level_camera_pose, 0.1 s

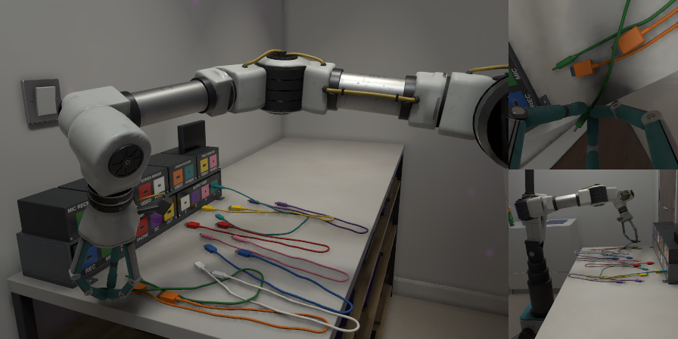R -245 364 607, -22 91 34, 4 36 -93, 3, tips 0 -16 198, 2 1 197, -5 3 200. Base. Camera 393, 0 25 97, 100 1 0
R439591402478591534504536407003t500500500i500500500m500500500 B500500500

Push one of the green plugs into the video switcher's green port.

R440588411478594527490525404004t500507498i491496497m512493494
